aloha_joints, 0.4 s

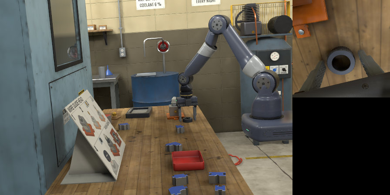R joints 28 42 97 0 41 -125, 432 -198 17, 0 0 -100, -99 -12 0, 70. Torso joints 515. Base. Camera 616 1796 476, 2 -99 -16, -100 -1 -7
[0.489, 0.728, 1.687, -0.003, 0.724, -2.178, 0.64, 0.515, 0.000, 0.000, 0.000]

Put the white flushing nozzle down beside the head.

[0.492, 0.637, 1.664, -0.003, 0.838, -2.182, 0.64, 0.515, 0.000, 0.000, 0.000]
